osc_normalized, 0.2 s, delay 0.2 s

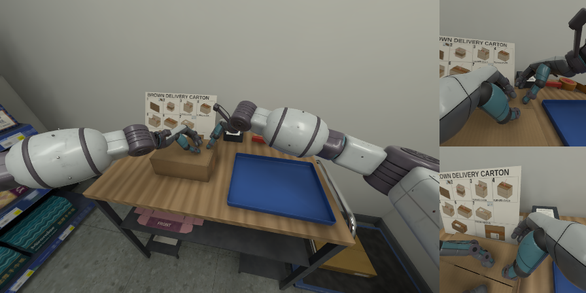R 815 2 116, 1 58 -81, 96 -22 -15, 78, tips 20 7 153, 30 105 155, 6 106 154. L 755 67 129, 10 -65 -75, -98 7 -19, 28, tips 23 -35 153, 30 -82 155, 6 -83 155. Base. Camera 223 -5 537, 79 -4 -61, -6 -100 0

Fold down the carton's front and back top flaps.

[0.007, -0.130, 0.093, -0.046, 0.012, 0.000, -0.16, 0.021, -0.009, 0.000, 0.000, -0.023, 0.000, 0.000, -0.024, 0.000, 0.002, -0.002, -0.011, 0.000, 0.000, 0.000, 0.56, -0.007, 0.004, -0.003, 0.000, 0.000, 0.000, 0.000, 0.000, -0.006, 0.000, 0.000, 0.000]
